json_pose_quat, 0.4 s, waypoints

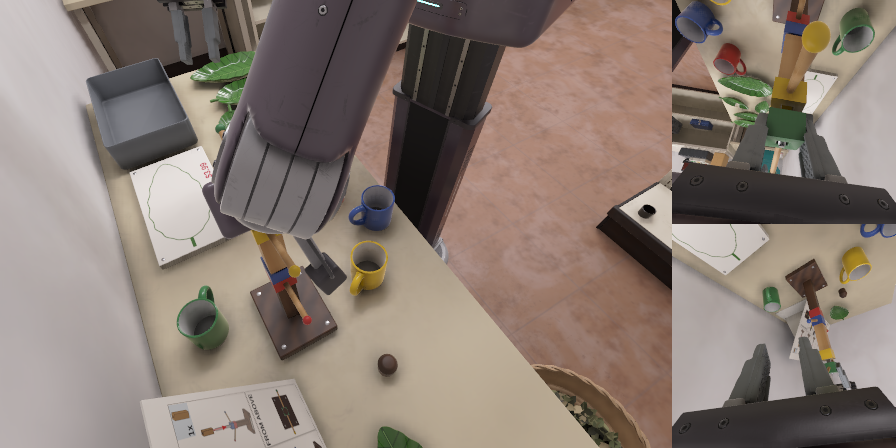R 367 -206 368, 50 50 -71, -70 71 1, 35. L 511 88 361, -21 -57 -80, 94 -35 0, 37. Base. Camera 644 333 694, -42 -38 -82, -65 76 -2
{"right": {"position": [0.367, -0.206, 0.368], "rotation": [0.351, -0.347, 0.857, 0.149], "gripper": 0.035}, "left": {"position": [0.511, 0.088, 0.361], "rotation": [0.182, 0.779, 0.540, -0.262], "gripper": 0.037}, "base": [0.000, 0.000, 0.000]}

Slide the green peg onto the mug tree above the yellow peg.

{"left": {"position": [0.512, 0.088, 0.349], "gripper": 0.027}}
